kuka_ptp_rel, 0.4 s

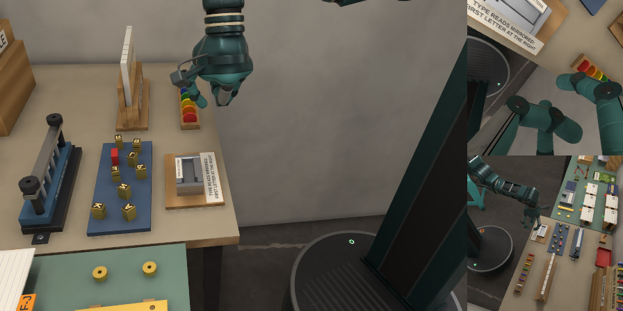R joints 28 26 69 22 -101 77, 471 -210 134, -6 -30 -95, -19 -93 31, 35, tips 0 29 106, 21 12 152, -21 12 152. Torso joints 845. Base. Camera 741 313 487, -40 -67 -62, -88 48 6

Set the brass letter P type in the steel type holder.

PTP_REL {A1 0.03, A2 -0.10, A3 0.70, A4 0.09, A5 -0.41, A6 0.27}
GRIP(34.0)
SET_torso({t1 -13.8})
